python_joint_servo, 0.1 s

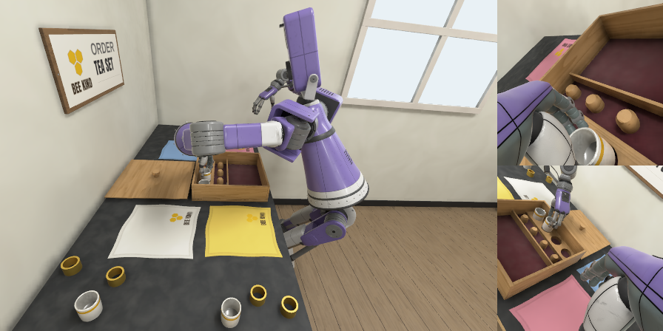R joints 40 87 12 127 114 -76 -17, 365 -260 282, 0 0 -100, 53 85 0, 96, tips 15 -12 123, 21 106 124, 4 106 125, -13 107 122. L joints -50 118 57 108 123 -41 -59, 445 187 78, 0 0 -100, -13 99 0, 43, tips 15 -16 124, 24 -73 125, 6 -74 126, -10 -43 56. Torso joints 408. Base. Camera -116 945 648, 36 -79 -49, -88 -46 10
right.servo_j([0.703, 1.515, 0.218, 2.221, 1.996, -1.330, -0.304])
right.gripper.move(0.096)
right.move_thumb(0.015, -0.012, 0.123)
right.move_index(0.021, 0.106, 0.124)
right.move_middle(0.004, 0.106, 0.125)
right.move_ring(-0.013, 0.107, 0.122)
left.servo_j([-0.879, 2.063, 0.987, 1.877, 2.144, -0.716, -1.031])
left.gripper.move(0.043)
left.move_thumb(0.015, -0.016, 0.124)
left.move_index(0.024, -0.073, 0.125)
left.move_middle(0.006, -0.074, 0.126)
left.move_ring(-0.010, -0.043, 0.056)
torso.move(0.408)
base.move(0.000, 0.000, 0.000)

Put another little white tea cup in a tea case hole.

left.servo_j([-0.876, 2.071, 0.967, 1.871, 2.156, -0.700, -1.048])
left.gripper.move(0.028)
left.move_thumb(0.017, -0.034, 0.121)
left.move_index(0.023, -0.065, 0.124)
left.move_middle(0.006, -0.065, 0.123)
